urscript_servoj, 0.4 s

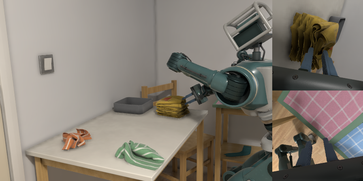R joints 112 106 -86 130 -78 113 -134, 242 -430 914, -1 0 -100, -34 -94 0, 29. L joints 110 -1 -113 122 -131 100 42, 423 -17 874, 86 10 -50, 50 6 87, 22. Torso joints 250. Base. Camera -356 1341 1237, 64 -75 -19, -76 -65 -4
servoj([1.9469, 1.8490, -1.4968, 2.2632, -1.3575, 1.9780, -2.3398]) # right
rq_move(188) # right
servoj([1.9182, -0.0156, -1.9671, 2.1210, -2.2847, 1.7396, 0.7380]) # left
rq_move(204) # left
set_torso([0.250])
set_base([0.000, 0.000, 0.0000])

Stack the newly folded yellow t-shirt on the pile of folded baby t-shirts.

servoj([1.9465, 1.8496, -1.4973, 2.2643, -1.3583, 1.9770, -2.3398]) # right
servoj([1.9840, -0.0218, -1.9154, 2.1552, -2.1631, 1.7227, 0.7473]) # left
rq_move(197) # left
set_base([0.000, 0.000, 0.0002])
